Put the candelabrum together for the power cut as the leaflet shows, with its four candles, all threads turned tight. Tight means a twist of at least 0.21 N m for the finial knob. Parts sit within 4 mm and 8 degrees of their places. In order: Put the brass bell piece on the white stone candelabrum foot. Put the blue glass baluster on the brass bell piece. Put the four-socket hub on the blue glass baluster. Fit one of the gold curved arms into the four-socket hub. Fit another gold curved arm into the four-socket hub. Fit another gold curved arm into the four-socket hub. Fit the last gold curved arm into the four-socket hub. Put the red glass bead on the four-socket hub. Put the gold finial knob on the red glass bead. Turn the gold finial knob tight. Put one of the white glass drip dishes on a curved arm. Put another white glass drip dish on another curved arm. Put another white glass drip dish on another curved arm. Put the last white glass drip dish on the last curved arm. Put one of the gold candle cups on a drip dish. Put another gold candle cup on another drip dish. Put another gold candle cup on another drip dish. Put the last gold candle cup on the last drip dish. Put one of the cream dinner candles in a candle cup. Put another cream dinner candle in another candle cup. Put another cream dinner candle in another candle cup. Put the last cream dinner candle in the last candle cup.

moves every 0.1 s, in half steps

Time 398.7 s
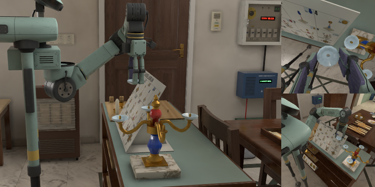C512 R493556579499600503544503410053e479526661

R494492378499490498500e548502383
R498494377499490498500e538504381
R506498379497490499500e522496385
R513504380497492499500e509494387
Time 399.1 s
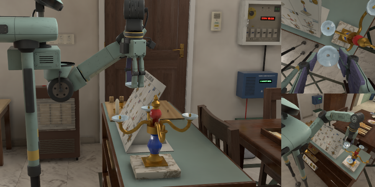C512 R492554552499600503551503414053e487525634

R525512381499492498500e502500386
R540520385499492498500e500510386
R552528392497494499500e498522394
R562538399497494499500e494530396
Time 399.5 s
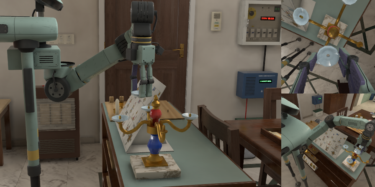C512 R500558527498600503556504417053e487528609

R568544407498496496500e490536396
R571548417498498496500
R562548434
R545544456
